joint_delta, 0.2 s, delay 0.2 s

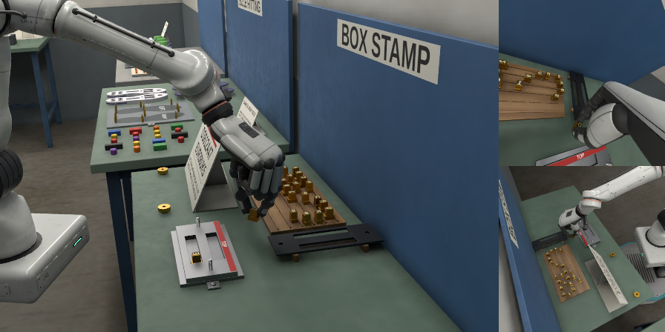R joints -4 8 108 -34 41 22, 647 5 81, -8 -5 -100, 96 -25 -6, 2, tips 21 50 177, 23 82 179, 9 63 94, -14 59 84, -30 57 76. Torso joints 356. Base. Camera 810 -1025 563, -15 92 -35, 99 15 -4

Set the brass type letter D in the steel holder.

R611477518774492044498t501507498i501493498m500500500r500500500l501500500 B500500500
